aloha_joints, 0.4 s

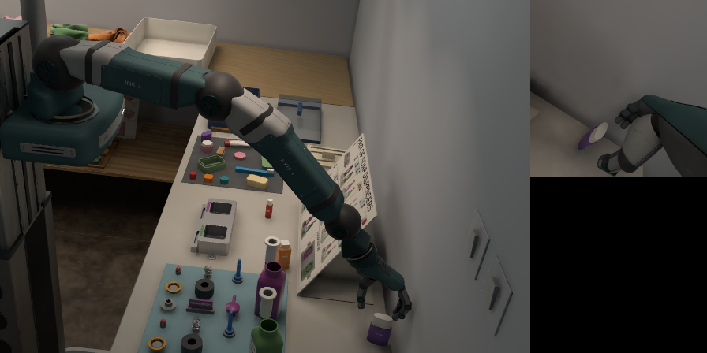R joints 13 84 50 9 -2, 781 -150 114, -1 -2 -100, 98 -19 0, 60, tips 15 9 124, 21 85 126, 4 84 125. Torso joints 838. Base. Camera 499 -1186 1026, 0 86 -51, 99 6 10
[0.224, 1.466, 0.868, 0.163, -0.035, 0.63, 0.015, 0.009, 0.124, 0.021, 0.085, 0.126, 0.004, 0.084, 0.125, 0.838, 0.000, 0.000, 0.000]

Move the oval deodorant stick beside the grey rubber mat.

[0.214, 1.499, 0.802, 0.196, 0.008, 0.55, 0.015, 0.014, 0.124, 0.021, 0.082, 0.126, 0.004, 0.082, 0.125, 0.838, 0.000, 0.000, 0.000]
